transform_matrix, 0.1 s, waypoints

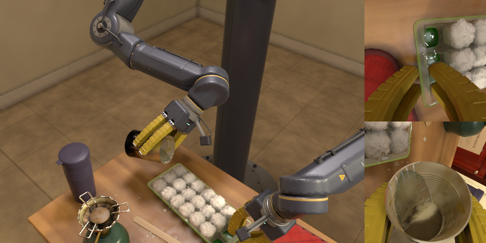R 499 -29 112, 67 -38 -64, 66 -11 75, 70. L 533 264 27, 3 -43 -90, -23 -88 41, 12. Camera 1011 404 781, -64 -41 -65, -55 84 1
right matrix: 0.354 0.657 0.665 0.499 0.919 -0.111 -0.379 -0.029 -0.175 0.745 -0.643 0.112; gripper: 0.070
left matrix: 0.972 -0.231 0.032 0.533 -0.196 -0.883 -0.427 0.264 0.127 0.409 -0.904 0.027; gripper: 0.012

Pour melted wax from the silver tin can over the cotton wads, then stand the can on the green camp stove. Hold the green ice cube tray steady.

right matrix: 0.358 0.656 0.665 0.493 0.917 -0.111 -0.384 -0.029 -0.178 0.747 -0.641 0.113; gripper: 0.061
left matrix: 0.974 -0.225 0.035 0.533 -0.191 -0.891 -0.413 0.264 0.124 0.395 -0.910 0.026; gripper: 0.010
